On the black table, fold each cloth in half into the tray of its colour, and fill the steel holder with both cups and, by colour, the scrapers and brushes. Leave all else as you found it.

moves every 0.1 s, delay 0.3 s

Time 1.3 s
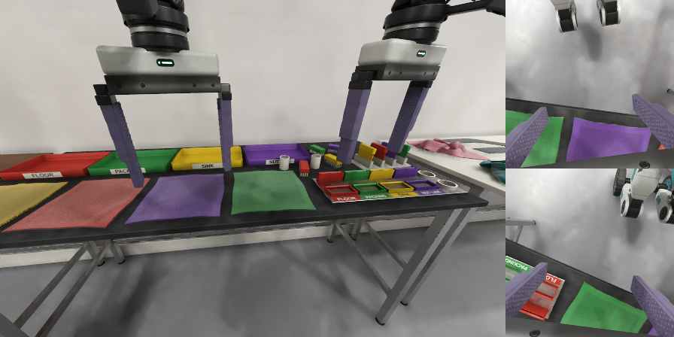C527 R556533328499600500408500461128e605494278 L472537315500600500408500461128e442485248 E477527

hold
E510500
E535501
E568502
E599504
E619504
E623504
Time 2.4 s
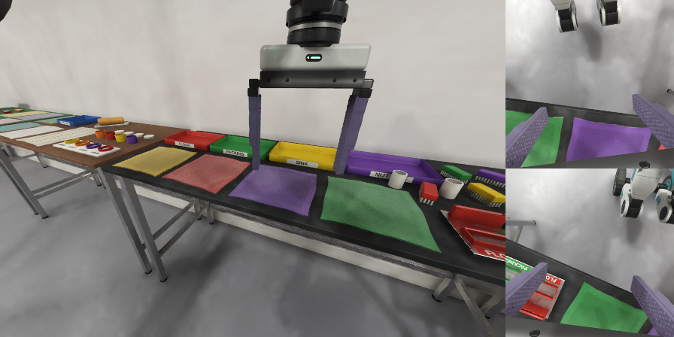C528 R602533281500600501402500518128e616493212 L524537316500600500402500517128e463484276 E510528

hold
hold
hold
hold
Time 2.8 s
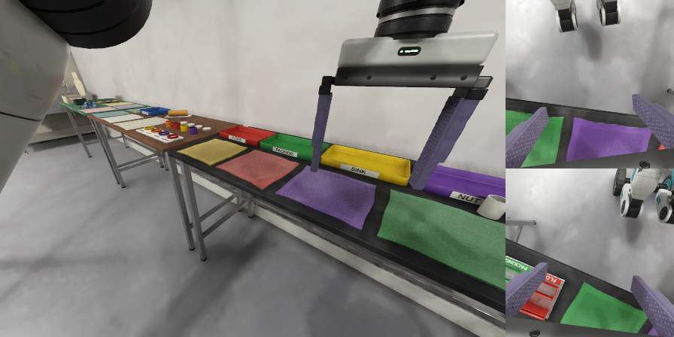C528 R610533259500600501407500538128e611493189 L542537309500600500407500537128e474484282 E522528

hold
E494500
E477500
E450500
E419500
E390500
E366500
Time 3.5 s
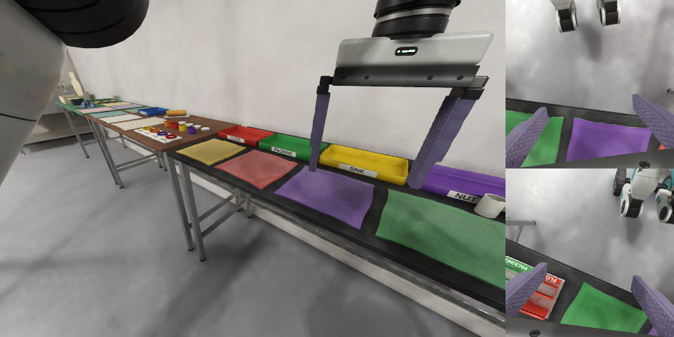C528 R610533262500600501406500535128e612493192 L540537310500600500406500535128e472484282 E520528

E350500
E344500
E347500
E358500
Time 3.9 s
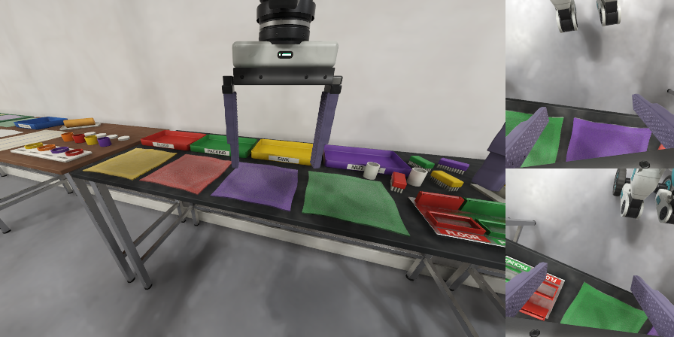C528 R586533304500600501400500494128e616493241 L502537320500600500400500493128e452484266 E496528

E378500
E406500
E440500
hold
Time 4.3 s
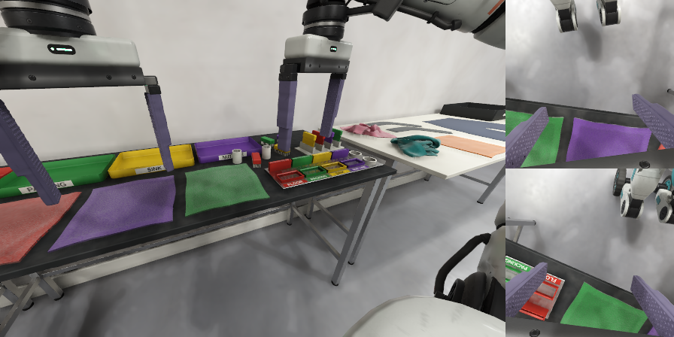C528 R519533341499600500426500433128e582493310 L444537302500600500426500433128e438484228 E458528

hold
hold
hold
hold
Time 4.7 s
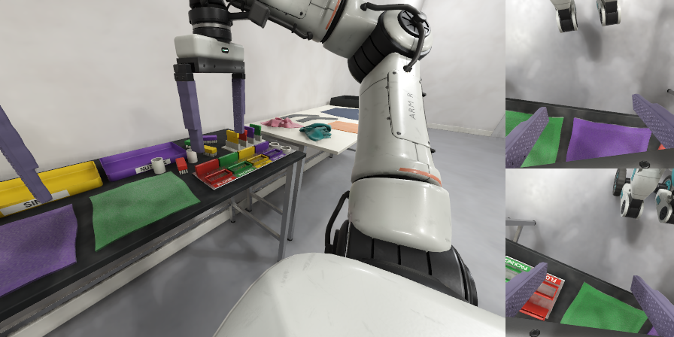C528 R481533341499600500451500413128e551493333 L423537280500600500452500412128e441484208 E439528

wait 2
E509504
E531516
E563533
E596550
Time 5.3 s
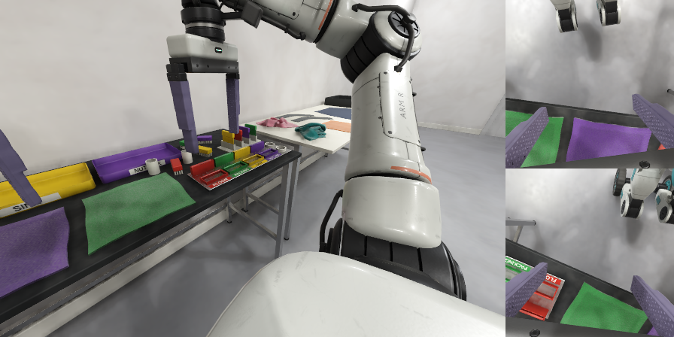C528 R480533341499600500452500412128e550493334 L422537279500600500453500412128e442484208 E438528

E623563
E638571
E641573
E630567
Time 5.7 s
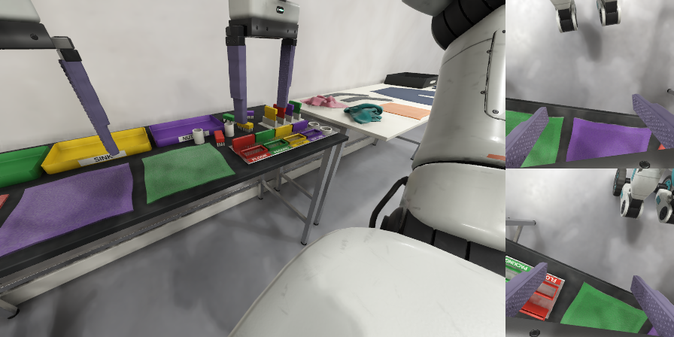C537 R513529343499600500430500429128e578490316 L440533299500600500430500429128e439481225 E455537

E608556
E575538
hold
hold
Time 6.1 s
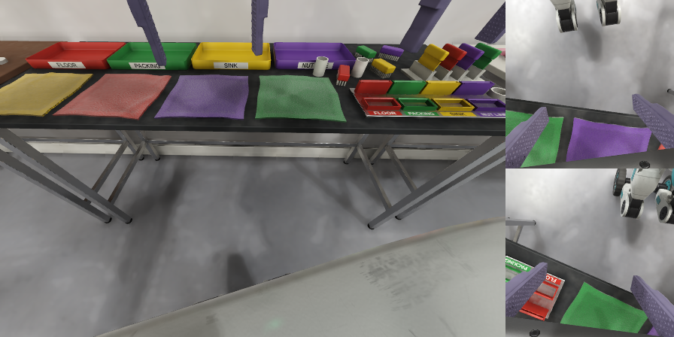C556 R580522315500600501401500486128e615483254 L495526324500600500401500486128e449474266 E492556

hold
hold
hold
hold
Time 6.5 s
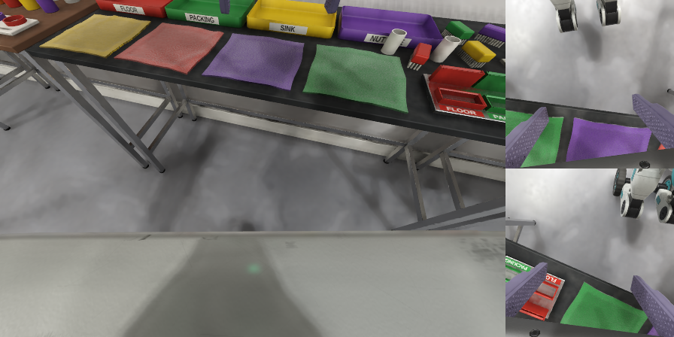C560 R591521304500600501400500500128e617482239 L508525325500600500400500500128e455473274 E500560

hold
R500499500 L500499500
R500495500e500495500 L500495500e500495500
R500489500e500489500 L500489500e500488500
R500483500e500483500 L500483500e500482500
R500479500e499479500 L500479500e500480500
R500474500e498477500 L500474500e502480500
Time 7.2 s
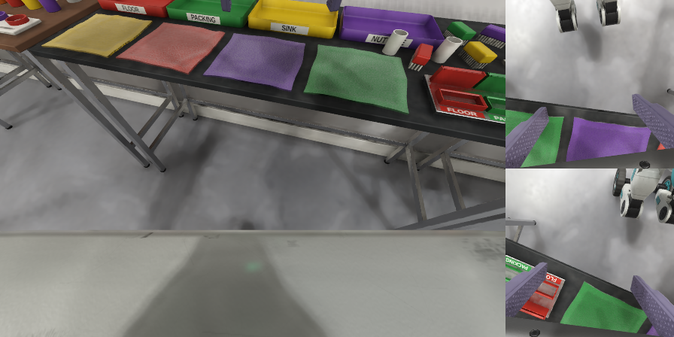C560 R591521303500600501400500500128e617482239 L508525325500600500400500500128e455474274 E500560

R500475500e498478500 L500475500e502480500
R500478500e499479500 L500478500e500480500
R500480500e500480500 L500480500e500480500
R500481500e501481500 L500481500e499480500
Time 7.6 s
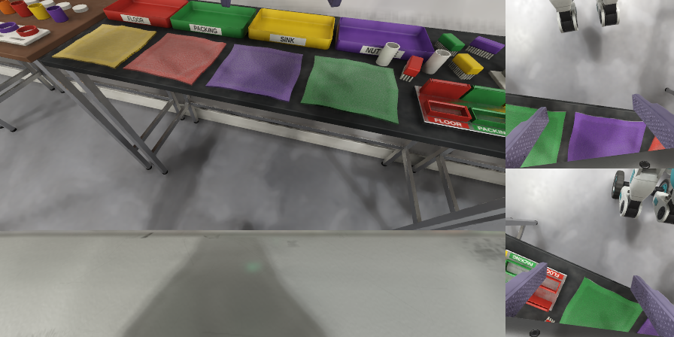C560 R591519304500600501400500500128e616482239 L508523325500600500400500500128e455474274 E500560

R500481500e501481500 L500481500e500480500
R500480500e500480500 L500480500e500480500
R500480500e500480500 L500480500e500480500
R500480500e500480500 L500480500e500480500
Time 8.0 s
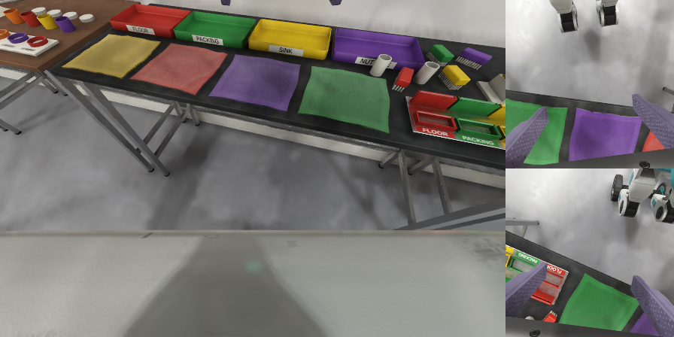C560 R591519303500600501400500500128e616482239 L508523325500600500400500500128e456474274 E500560

R500481500e500480500 L500481500e500480500
R500482500e501481500 L500481500e499480500
R500480500e500480500 L500480500e500480500
R500480500e500480500 L500480500e500480500
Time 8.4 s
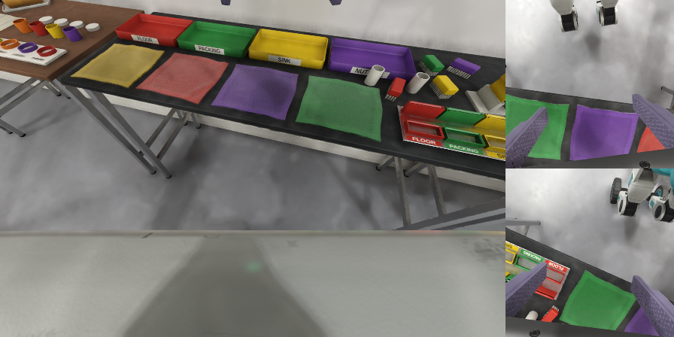C560 R591519303500600501400500500128e616482239 L508523325500600500400500500128e456474274 E500560

R500481500e500480500 L500481500e500480500
R500484500e502481500 L500484500e499480500
R500488500e503485499 L500489500e498481500
Re502492499 L500494500e498490500
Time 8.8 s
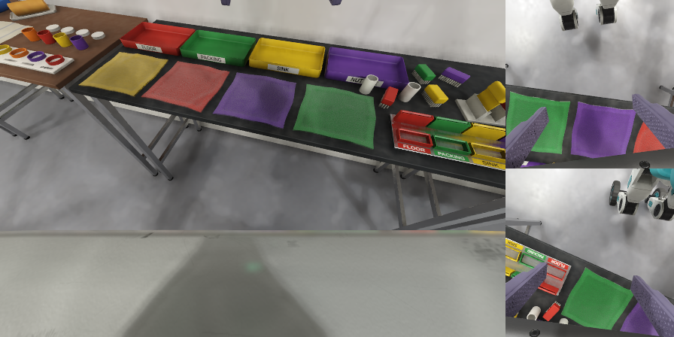C560 R591519304500600501400500500128e616481239 L508523325500600500400500500128e456473274 E500560

hold
hold
hold
L500500500
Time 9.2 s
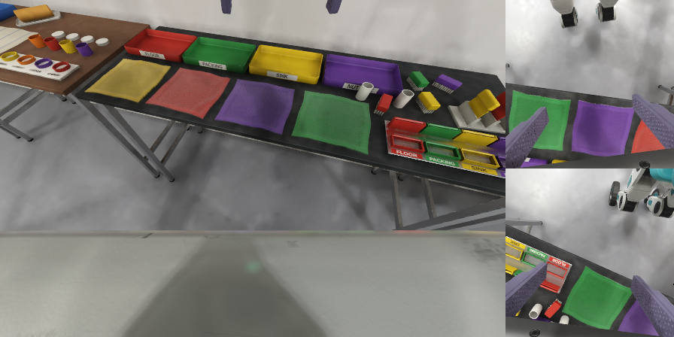C560 R591522303500600501400500500128e617482239 L508525325500600500400500500128e455473274 E500560

R500499500
L501501500
L504502500499500498500
L508504499498499495500
L512506499498498493500
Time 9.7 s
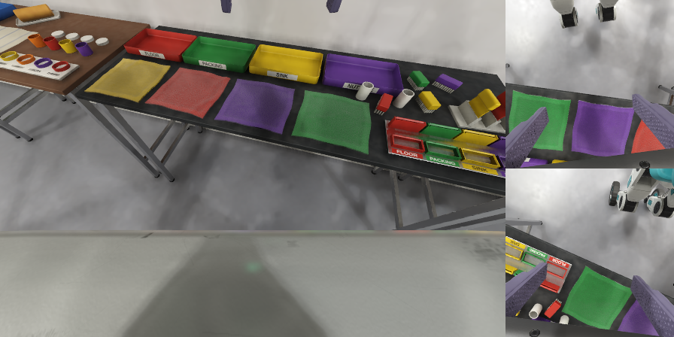C560 R591521304500600501400500500128e617482239 L508525325500600500400500500128e455473274 E500560

L517507498497497490500
L523508497495496487500
L527508496494496485500
L531506495493494483500e489505509
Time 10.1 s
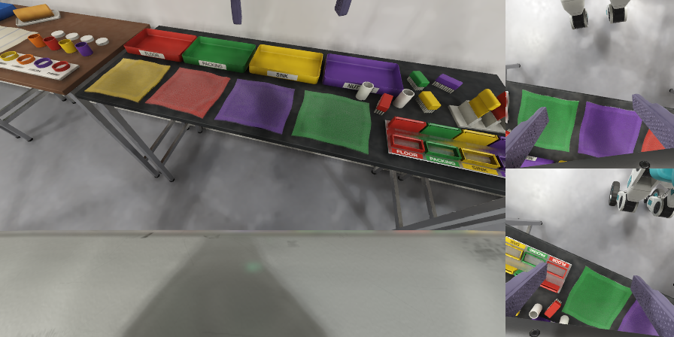C560 R591521304500600501400500500128e617482239 L513527325508600498400508498128e454473276 E500560

L535504494491492481500e488506509
L537500494488490479500e484509512
L538495494486488477500e481511514
L538489495484485476500e478513513
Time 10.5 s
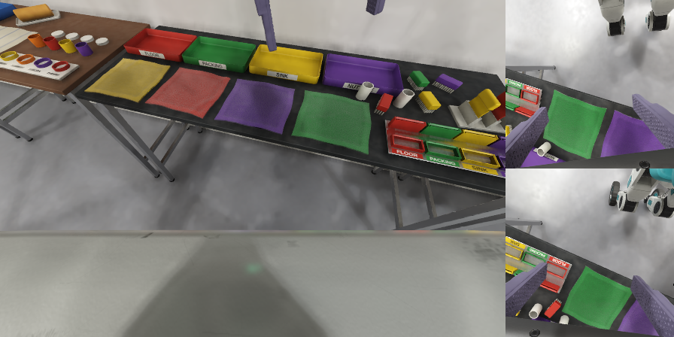C560 R591521304500600501400500500128e617482239 L525531322532594489406530488128e449476279 E500560

L537483497481482475500e477515513
L534477502478480474500
L528472508476479475500
L521469515472477475500
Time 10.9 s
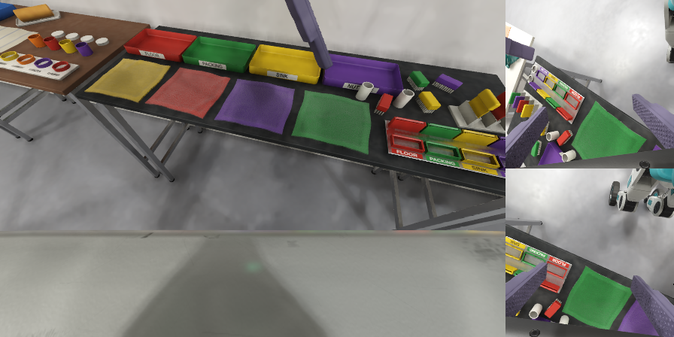C560 R591521304500600501400500500128e617482239 L542528320564574480426554461128e442480285 E500560

L514469523469475476500
L504472531467474477500
L495477538464473479500
L486486545462473481500
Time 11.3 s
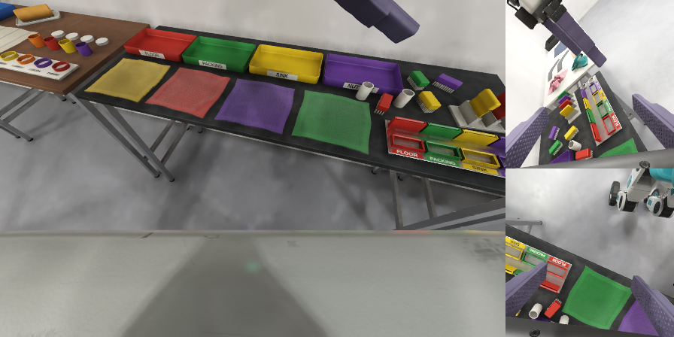C560 R591521304500600501400500500128e617482239 L553516325592537486467551420128e431488291 E500560

L478497550461472482500
L470509553461471484500
L464522552460471487500
L459535547460472489500
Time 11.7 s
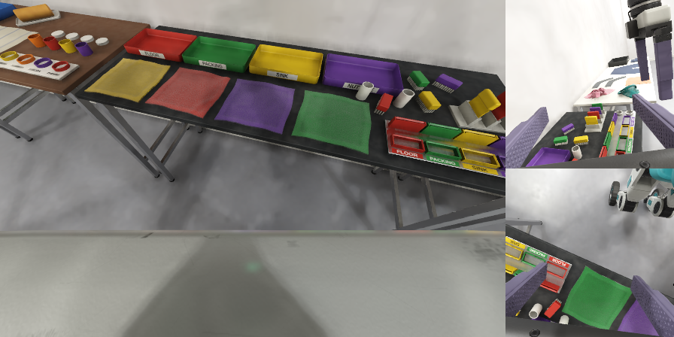C560 R591521304500600501400500500128e617482239 L550507342599507515515501401128e420499295 E500560

L455548539460473491500e480526500
L451559528459473494500e480528499
L448567516460474497500e482524497
L445569505461475499500e481520494
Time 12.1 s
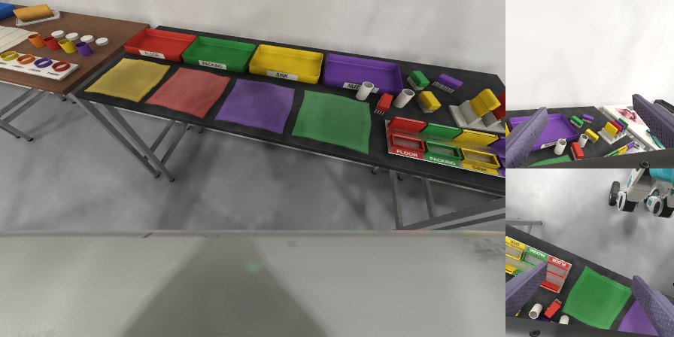C560 R591521304500600501400500500128e617482239 L534519364585510551547441434128e410510296 E500560

L439565496463475500500e480515491
L430559489466474503500e477510487
L422550483468473505500
L417539478470473505500
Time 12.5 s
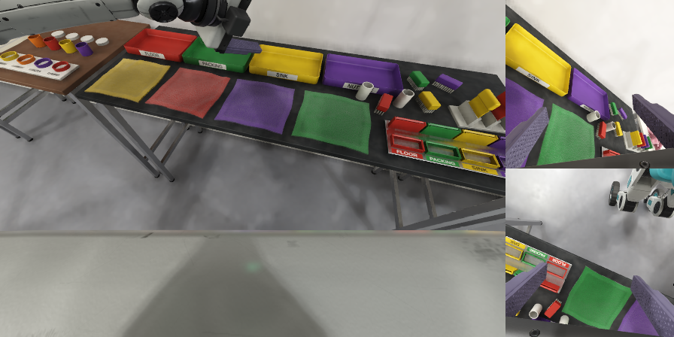C560 R591521304500600501400500500128e617482239 L510548369562543565557418500128e401521294 E500560

L416529472473474506500
L419522466475475506500
L426516460476477506500
L435511456478479505500
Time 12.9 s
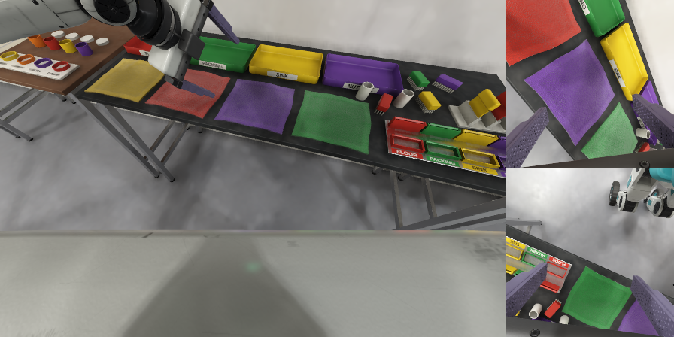C560 R591521304500600501400500500128e617482239 L476569361534575556548435558128e389524287 E500560

L444508454480481505500
L452505455481484505500
L459502457483486504500
L466500461485488503500
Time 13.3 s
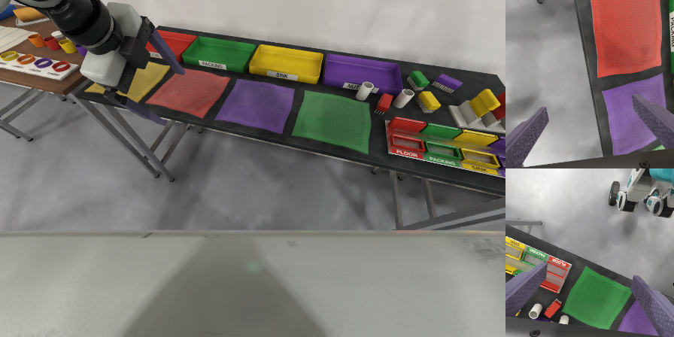C560 R591521304500600501400500500128e617482239 L445576342513593535526463589128e378523275 E500560

L473499465487491503500
L478498471489493503500
L483497477492494502500
L488497483494496501500
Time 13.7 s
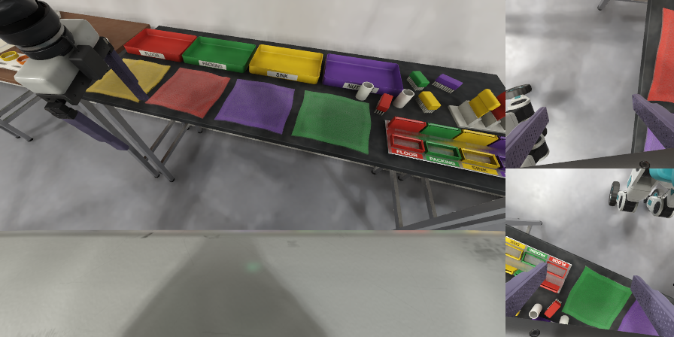C560 R591521304500600501400500500128e617482239 L428577323503599512508487599128e372523266 E500560

L493499489496497501500
L496500495
hold
hold
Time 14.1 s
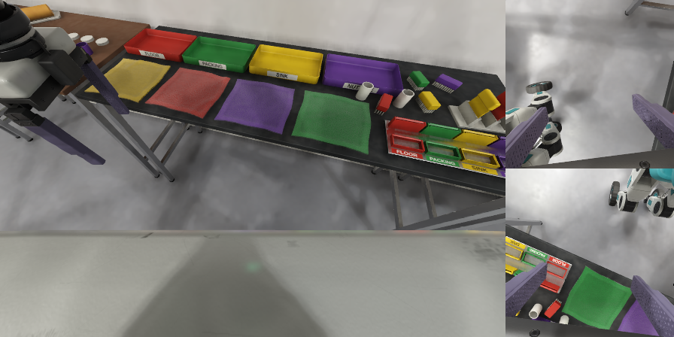C560 R591521304500600501400500500128e617482239 L422576313501600501501499600128e369524261 E500560

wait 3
R499500500
R497502500500500502500
R495503500501501505500
R492505499501502507500e504504494
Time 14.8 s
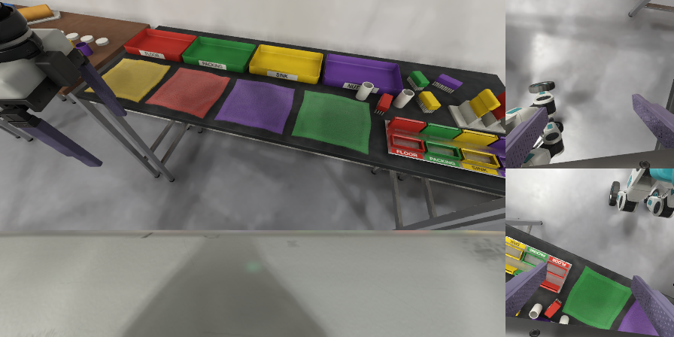C560 R591521304500600501400500500128e617482239 L421576313500600500500500600128e369524260 E500560

R488506499501502510500e504503492
R484507499501503512500e506505492
R480506499501504515500e508508491
R476505500501505518500e509510489
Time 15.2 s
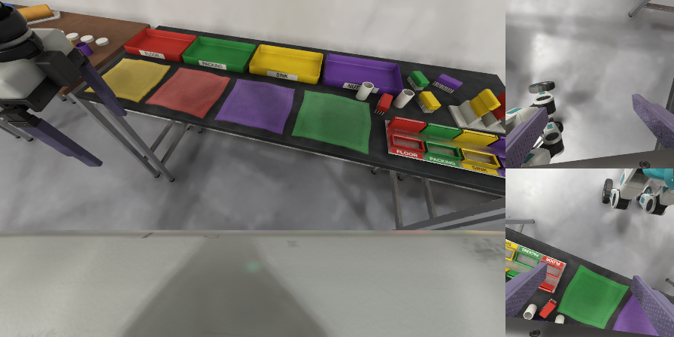C560 R588522303493600502400493502128e618483237 L421576313500600500500500600128e369524260 E500560

R473503500501506521500e510512488
R469500500500507524500e511514487
R466495501500508527500e512517488
R464489502499509530500e512519488
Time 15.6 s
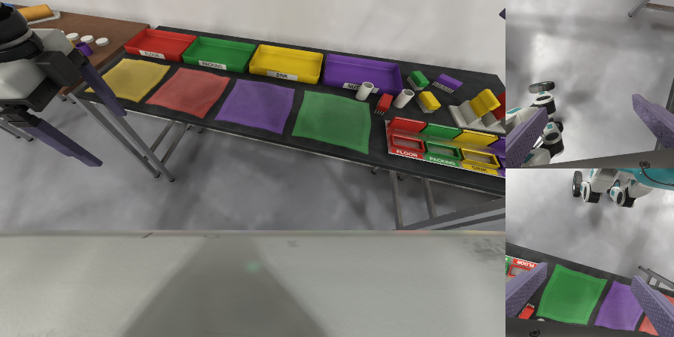C560 R580525303472596504404471507128e621486233 L421576313500600501500499600128e369524260 E500560

R464483504497511532500e512521488
R465476506494512535500e512522490
R468469508492513537500e513526491
R474463511489514539500e513529492
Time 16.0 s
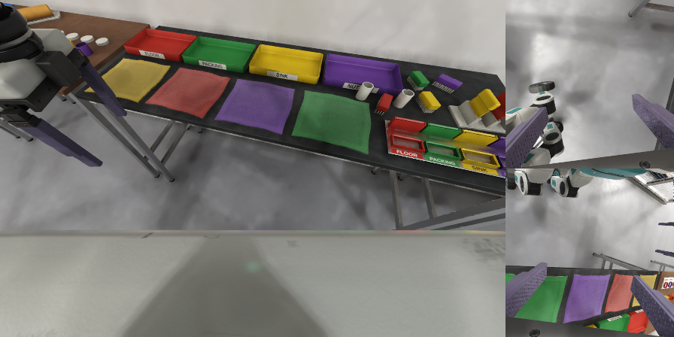C560 R565523304437577509425436518128e626493228 L421576313500600500500500600128e369524260 E500560

R481460515485514541500e512530495
R489459521481513543500e511532499
R498462527476512544500e510534504 L500500500
R506469533471511544500e509537507
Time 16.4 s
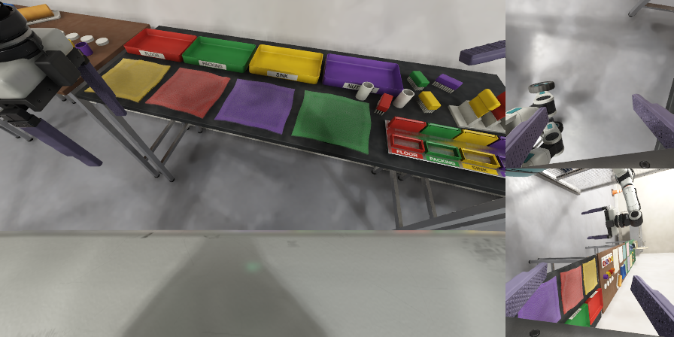C560 R551510307408534518474411538128e631504224 L421576313500600501500499600128e369524260 E500560

R510480539465509544500e508540511
R509497546459506544500e506541518
R502516550453502541500e502540525
R490535550449497538500e499540532
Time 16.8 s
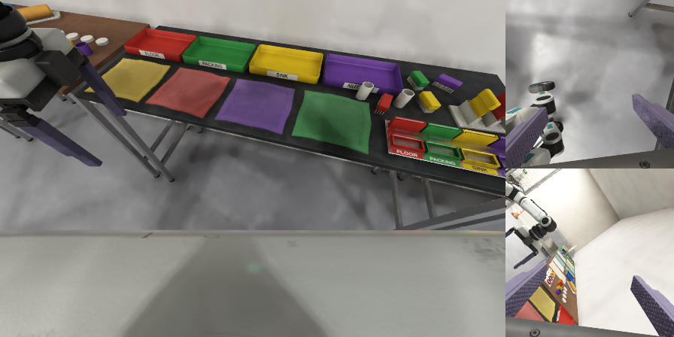C560 R549494318408481534538436566128e636518225 L421576313500600501500499600128e369524260 E500560

R474550545446492534500e493537539
R458558538445488529500e488533545
R447561530446487524500e484529547
R441558521449487519500e479523549
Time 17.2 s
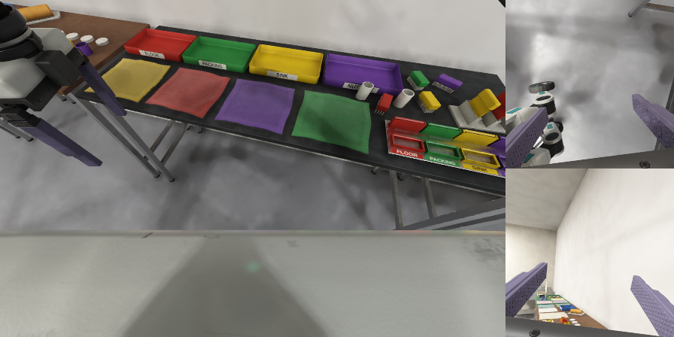C560 R548502341430464562551535578128e636540240 L421576313500600501500499600128e369524260 E500560

R439553514451487515500e474517550
R439547510453489511500e471510550
R440541506456491507500e467502550 L500500500499500500500
R441537501459493503500e464496548
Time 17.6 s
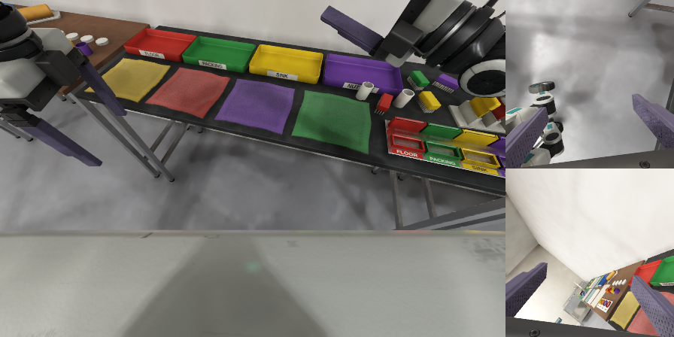C560 R524528353425492565516594530128e627551262 L421576313500600501500499600128e369524260 E500560

R443534494460494499500e462490545
R446533486462496495500e459485542
R449531479465498491500e457480538
R455530474467499488500e456478533
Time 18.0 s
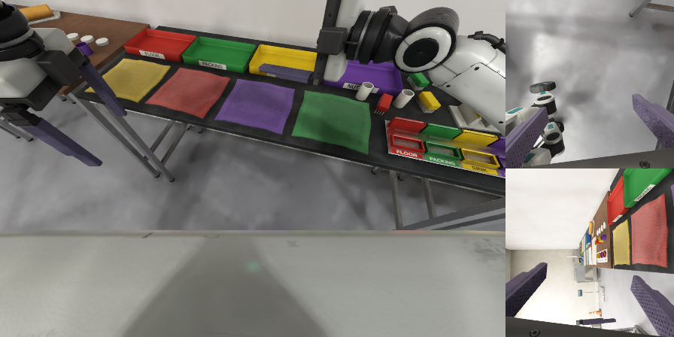C560 R500544354416519551506596473128e616551278 L421576313500600500500500600128e369524261 E500560

R463528471470501486500e457476527
R470526469474503483500e457475522
R477523468478504481500e457473518
R484521469481505480500e458473513 Le500501500
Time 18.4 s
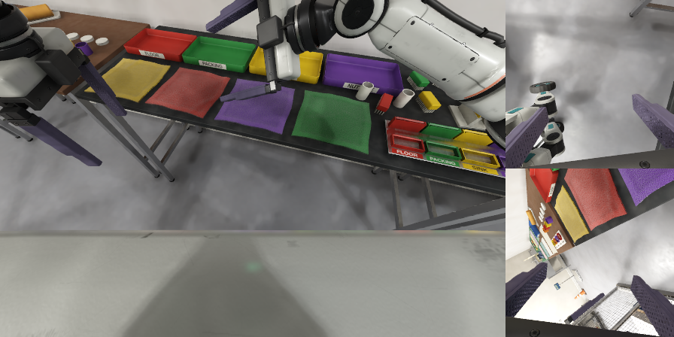C560 R477558345419552527518567428128e597543295 L421576313500600500500500600128e369524261 E500560

R490518471483507480500e460472509
R496515474487508480500
R500512477490509480500
R503509480492509481500
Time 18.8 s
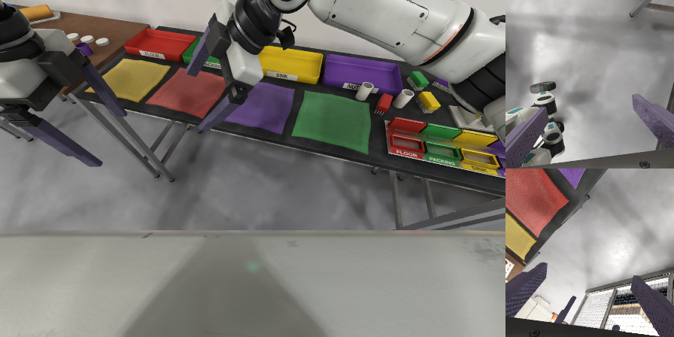C560 R467569332438578508526530408128e578532303 L421576313500600500500500600128e369524261 E500560

R505507482494509482500e469478498
R506505485496508483500
R506502487498508485500
R507501489499507487500
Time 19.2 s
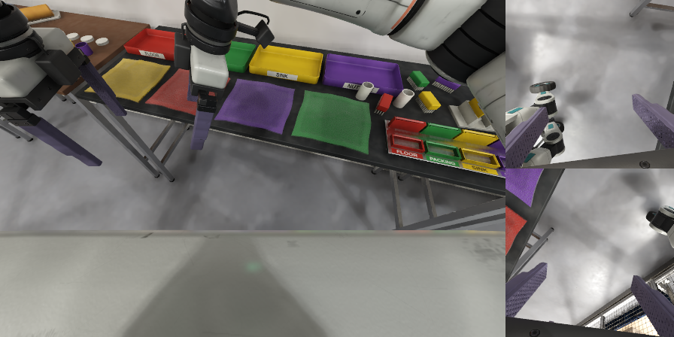C560 R466574321465594500519507402128e563522304 L421576313500600500500500600128e369524261 E500560

R507501492500506489500
R505500493500505491500e484489495
R504499495500504492500
R503499497500503495500
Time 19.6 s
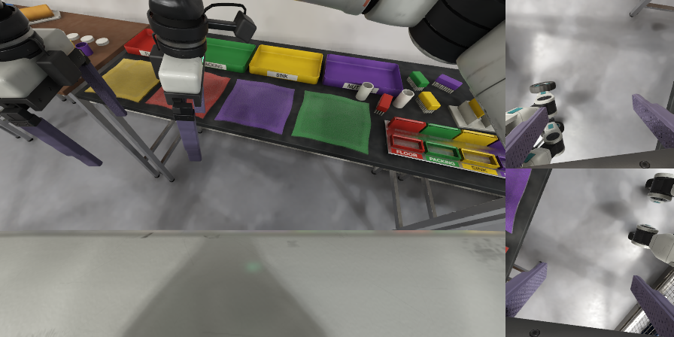C560 R469576315487599499507500400128e552515303 L421576313500600500500500600128e369524261 E500560

R502500498500502497500
R502500499
hold
hold
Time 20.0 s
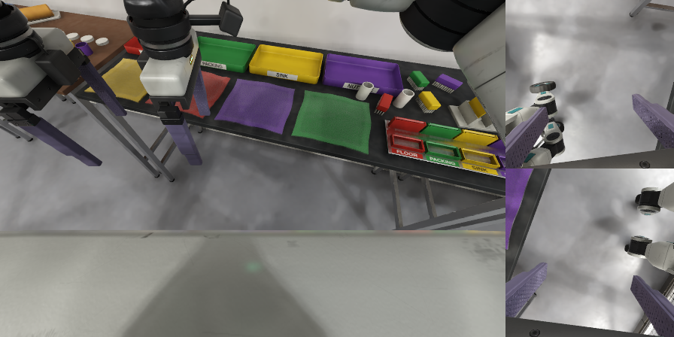C560 R471576313499600500501500400128e546512301 L421576313500600500500500600128e369524261 E500560

hold
B501500494
B503500483
B505500469
L502500501 B507500455
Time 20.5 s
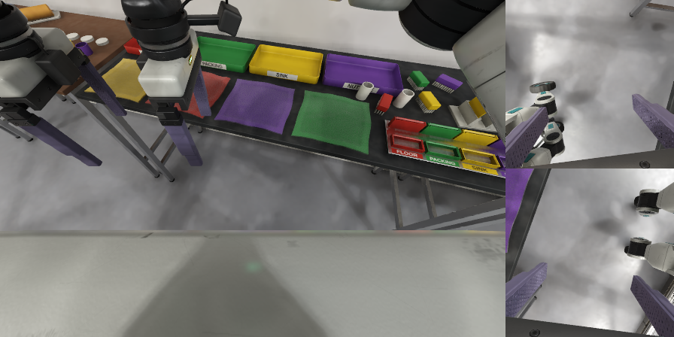C560 R471576313500600500500500400128e546511301 L421576313500600500500500600128e369524261 E500560

B509499444
R501500500 L501500501 B510499436
B511499431
R501500500 B511500428
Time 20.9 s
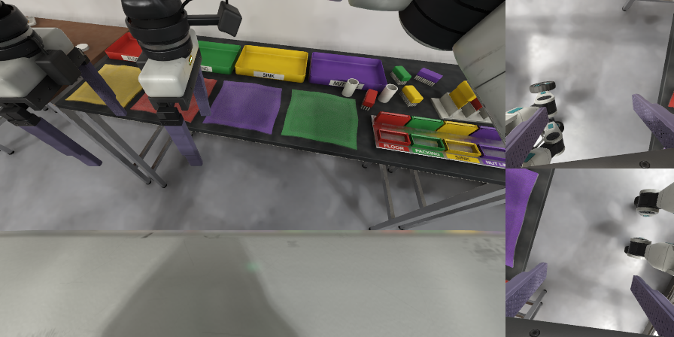C560 R471576313500600500500500400128e546511301 L421576313500600500500500600128e370524261 E500560

B511500428
B511499432
R500500500 B510499438
B509499447
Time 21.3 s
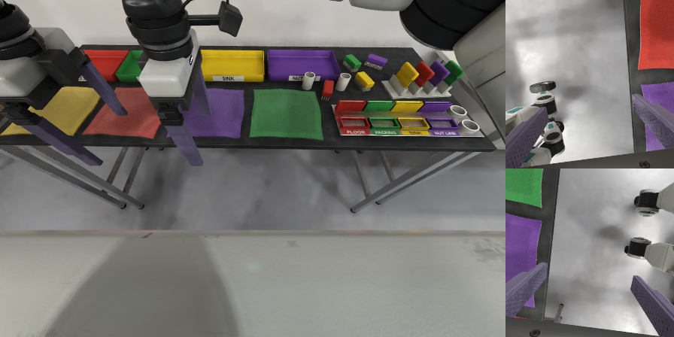C560 R472576313500600500500500400128e548511300 L422576313500600500500500600128e371524265 E500560

B507500458
B504500472
R499500499 L499500499 B502500486
L499500498 B504500499
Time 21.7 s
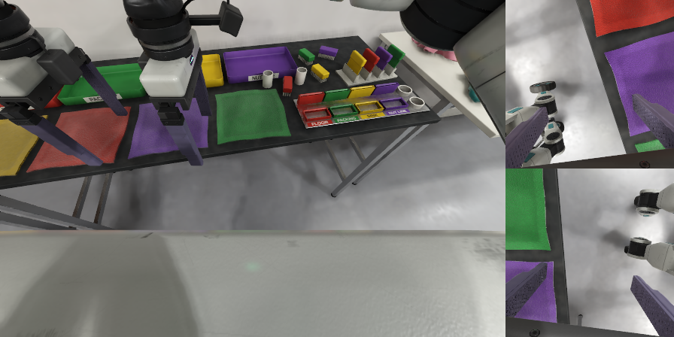C560 R472576313500600499500499400128e546512301 L421576313500600499500501600128e369524261 E500560

R499500500 L499500499 B513500508
B526500516
B540501524
R499501502500500500500 L499501502 B550502530
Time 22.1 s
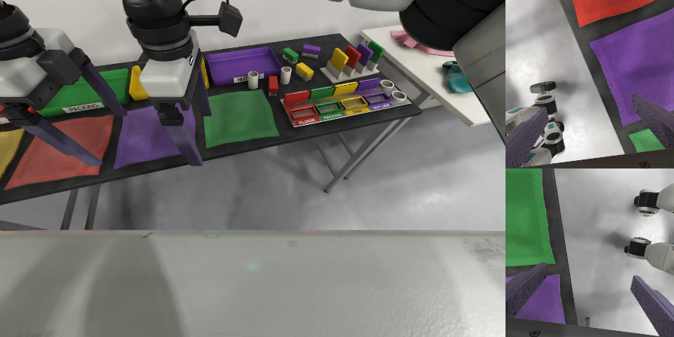C560 R471576313500600500500500400128e546512301 L421576313500600500500500600128e369524261 E500560

B557502534
B560502536
B562502537
B560502537
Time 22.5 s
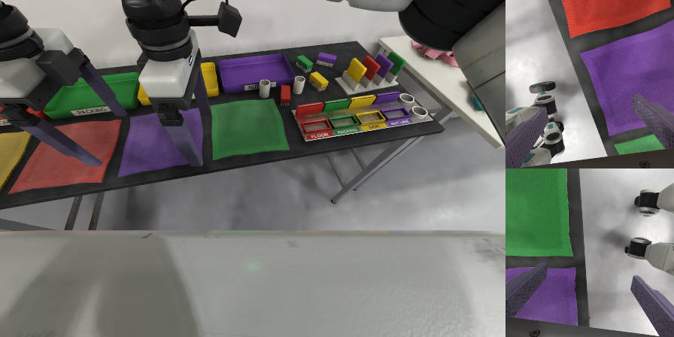C560 R471576313500600500500500400128e545512301 L421576313500600500500500600128e369524261 E500560

B555502534
B548501529
B538501523
B526501517
